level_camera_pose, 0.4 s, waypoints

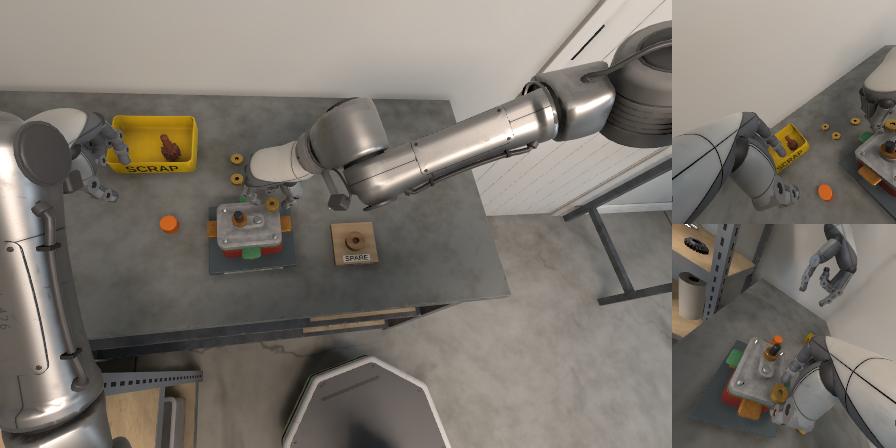R -36 552 279, -2 100 -1, -100 -1 8, 20, tips 14 25 134, 16 77 135, 7 47 80, -11 43 72. L -253 457 259, 10 99 1, 0 1 -100, 29, tips 13 -20 134, 16 -82 136, 7 -47 80, -11 -44 71. Base. Camera 1506, 14 91 40, 99 -15 0
R491638320498600499400499508020t500500500i500500500m500500500r500500500 L437614315510599501500501400029t500500500i500500500m500500500r500500500 B500500500

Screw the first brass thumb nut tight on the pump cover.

R491638320500600499400500506017t500504500i500496500 Lt500501500r500500499
